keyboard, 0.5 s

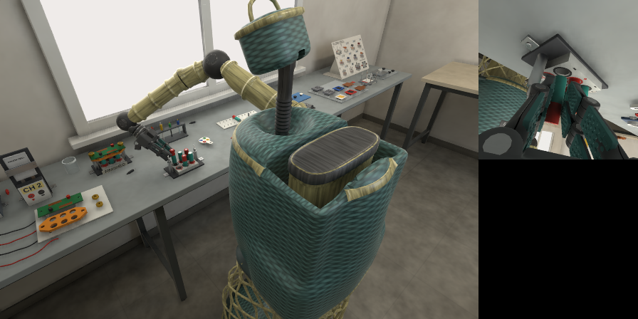R -355 707 1063, 73 65 -20, 26 0 96, 20. Base. Camera 1637, -2 58 82, 100 3 0

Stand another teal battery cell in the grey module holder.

> f17 x20
